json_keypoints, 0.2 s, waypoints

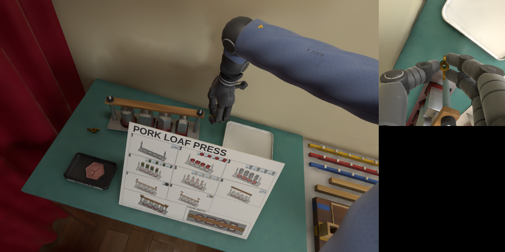R 825 -292 916, 1 1 -100, -90 -43 -1, 7, tips 0 -14 176, 15 14 178, -15 16 178. Base. Camera 284 -190 1608, 56 -2 -83, 16 -98 13
{"arm": {"points": [823.7, -293.4, 1035.9, 836.7, -286.6, 916.0, 812.4, -298.1, 915.7], "thumb": [0.0, -14.1, 176.2], "index": [15.2, 14.5, 177.7], "middle": [-15.2, 15.9, 177.9]}, "base": [0.0, 0.0, 0.000]}

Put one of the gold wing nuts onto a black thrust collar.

{"arm": {"points": [812.6, -275.2, 1120.2, 822.0, -271.2, 1000.2, 803.1, -277.6, 1000.2], "thumb": [0.0, -9.2, 174.4], "index": [15.2, 10.9, 176.6], "middle": [-15.2, 11.8, 176.4]}, "base": [0.0, -0.1, -0.001]}
